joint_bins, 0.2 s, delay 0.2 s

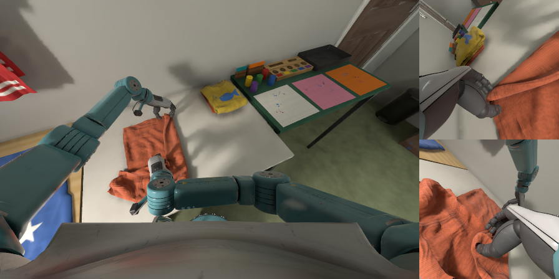R joints 41 -10 -90 92 -13 -84 71, 334 189 815, 19 9 -98, 89 40 21, 40, tips 15 19 124, 21 74 125, 4 75 125. L joints 60 23 -42 50 69 -64 -59, 625 223 811, 6 12 -99, -45 89 8, 40, tips 15 -19 124, 21 -74 125, 4 -74 125. Torso joints 304. Base. Head 0 57. Camera 139 0 1346, 54 0 -84, 0 -100 0

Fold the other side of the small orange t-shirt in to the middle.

128 125 129 127 128 126 127 108 128 128 128 128 128 128 128 128 128 126 132 129 132 129 127 128 106 128 128 128 128 128 128 128 128 128 128 128 128 128 128 128
